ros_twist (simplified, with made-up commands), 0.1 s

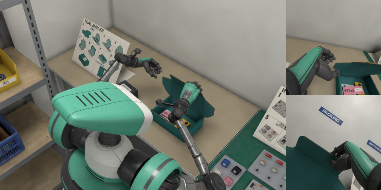R 612 9 266, 82 13 -55, 55 8 83, 0, tips 18 40 123, 25 54 125, 4 50 125, -13 48 122, -27 50 110. L 634 240 223, 15 -75 -65, -98 -22 2, 36, tips 15 -22 124, 21 -73 125, 4 -73 125, -12 -73 122, -28 -75 109. Base. Camera -379 -485 1269, 56 45 -70, 63 -77 0

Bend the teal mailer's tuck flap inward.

right_twist: {linear: {x: -0.028, y: -0.003, z: -0.037}, angular: {x: 0.15, y: -0.68, z: 0.01}}
right_gripper: {position: 0.000}
right_thumb: {thumb_x: 0.000, thumb_y: 0.000, thumb_z: 0.000}
right_index: {index_x: 0.000, index_y: 0.000, index_z: 0.000}
right_middle: {middle_x: 0.000, middle_y: 0.000, middle_z: 0.000}
right_ring: {ring_x: 0.000, ring_y: 0.000, ring_z: 0.000}
right_little: {little_x: 0.000, little_y: 0.000, little_z: 0.000}
left_twist: {linear: {x: 0.000, y: 0.000, z: 0.000}, angular: {x: 0.00, y: 0.00, z: 0.00}}
left_gripper: {position: 0.036}
left_thumb: {thumb_x: 0.000, thumb_y: 0.000, thumb_z: 0.000}
left_index: {index_x: 0.000, index_y: 0.000, index_z: 0.000}
left_middle: {middle_x: 0.000, middle_y: 0.000, middle_z: 0.000}
left_ring: {ring_x: 0.000, ring_y: 0.000, ring_z: 0.000}
left_little: {little_x: 0.000, little_y: 0.000, little_z: 0.000}
cmd_vel: {linear: {x: 0.000, y: 0.000}, angular: {z: 0.00}}
